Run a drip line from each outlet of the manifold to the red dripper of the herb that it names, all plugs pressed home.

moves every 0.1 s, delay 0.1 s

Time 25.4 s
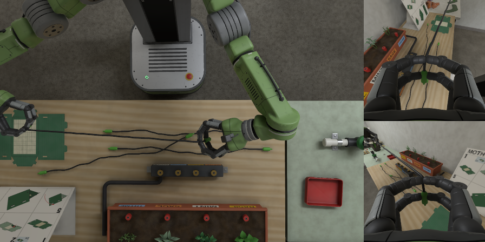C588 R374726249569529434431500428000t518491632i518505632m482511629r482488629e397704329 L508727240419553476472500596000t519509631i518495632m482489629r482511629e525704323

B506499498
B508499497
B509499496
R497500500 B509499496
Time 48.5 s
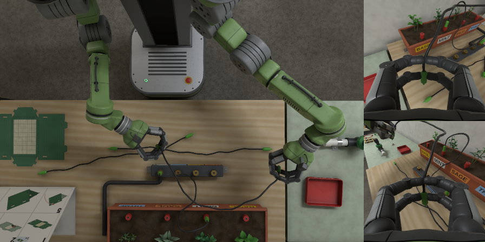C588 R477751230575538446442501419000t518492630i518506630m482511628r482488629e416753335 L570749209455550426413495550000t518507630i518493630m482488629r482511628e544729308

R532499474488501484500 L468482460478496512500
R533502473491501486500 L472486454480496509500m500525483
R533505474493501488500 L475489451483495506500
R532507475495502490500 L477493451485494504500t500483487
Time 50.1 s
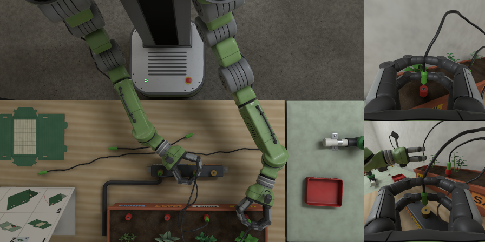C588 R507766206577499436436507423000t518492630i518506630m482511628r482488629e425762315 L549752167466500406406500534000t518507630i518493630m482488629r482511628e536742295

hold
hold
hold
hold
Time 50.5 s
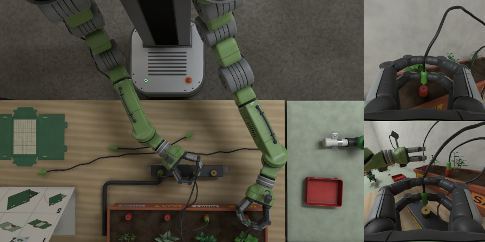C588 R507766206577499436436507423000t518492630i518506630m482511628r482488629e425762315 L549752167466500406406500534000t518507630i518493630m482488629r482511628e536742295

hold
hold
hold
hold
R499502501499500499500 L499501500499500500500
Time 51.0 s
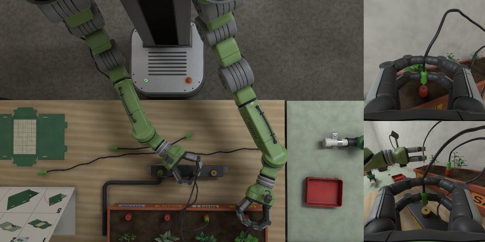C588 R507766206577499436436507423000t518492630i518506630m482511628r482488629e425762315 L549752167466500406406500534000t518507630i518493630m482488629r482511628e536742295

R498505502 L498504500
R498506501499500499500 L498506501
R499505501 L499506501
R500506501 L499506501
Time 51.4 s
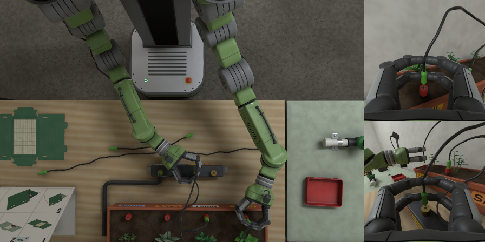C588 R506768206577497436437507423000t518492630i518506630m482511628r482488629e425763316 L549754167466499406406500534000t518507630i518493630m482488629r482511628e536743294

R500506502 L499506501
R499507501 L499507501
R499508501 L499509501
R499512501 L499512502
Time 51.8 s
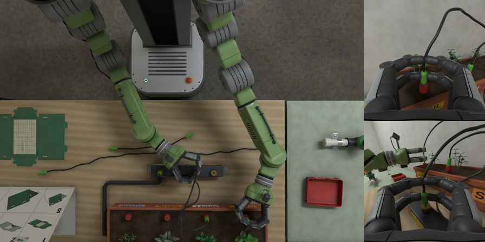C588 R507770206577497436437507423000t518492630i518506630m482511628r482488629e425763315 L549756167466499406406500534000t518507630i518493630m482488629r482511628e536743294

R499515501 L499516501
R499517500 L499520500
R499521501 L499522500
R499525501 L499526500
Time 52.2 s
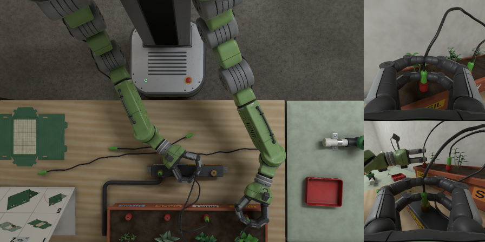C588 R507771206577495436437506423000t518492630i518506630m482511628r482488629e426763314 L549757167466498406406501534000t518507630i518493630m482488629r482511628e537744292

R499527500 L499529499
R499525500 L499525499
Rm500477484
R499520500 L499520499
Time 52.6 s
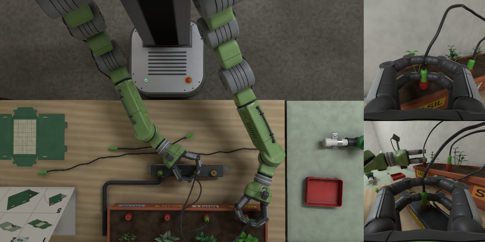C588 R507772206577495436436505423000t518492630i518506630m482511628r482488629e426763313 L549759167466497406406502534000t519507630i518493630m482488629r482511629e537744292

R499514501 L499514499
R499509501 L499508499
R498504501 L499503500
R498504501 L499502500
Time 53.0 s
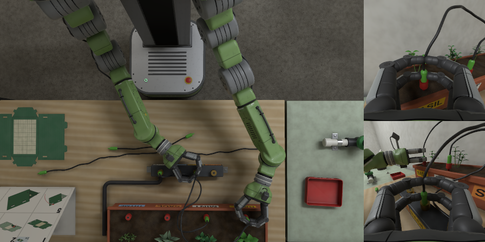C588 R507772206577497436436506423000t518492630i518506630m482511628r482488629e426764314 L549759167466499406406501534000t519507630i518493630m482488629r482511629e536744293

hold
hold
hold
R499500500500500500500 L499500500
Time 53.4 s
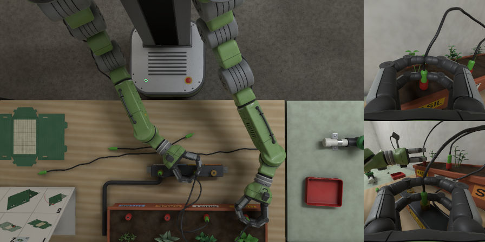C588 R507772206577497436436506423000t518492630i518506630m482511628r482488629e426763315 L549759167466499406406500534000t519507630i518493630m482489629r482511629e536744293

hold
hold
hold
R499499500500500500500 L499499501
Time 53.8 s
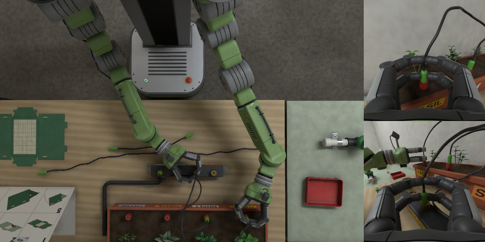C588 R507772206577498436436505423000t518492630i518506630m482511628r482488629e426763315 L549759167466500406406500534000t519507630i518493630m482489629r482511629e536744294

hold
hold
hold
hold
Rt501515489i500476482m500479486r500524484 Lt500485489i500524482m500523485r500478485
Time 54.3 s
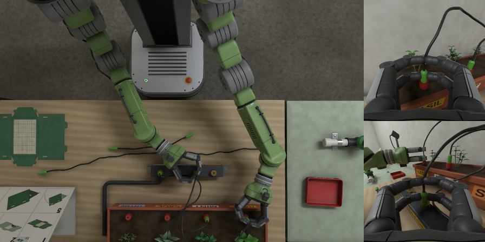C588 R507772206577499436436505423000t518492630i518506630m482511628r482488629e426763315 L549759167466500406406500534000t519507630i518493630m482489629r482511629e536744294

Rt501505495i500489491m500489493r500513492 Lt500495494i500511491m500512492r500488493
Rt501492499i500507498m500504500r500498499 Lt500508500i500494499m500497500r500503500
Rt500487500i500514500m500510502r500491501 Lt500513501i500486501m500491502r500510502
Rt500487501i500516501m500511502r500491501 Lt500514502i500483502m500490502r500511502
R499500501t500492502m500511503r500491502 L499499500t500509501m500491502r500510502
Rt500498501i500505501m500508502r500496501 Lt500503500i500496501m500496501r500503501
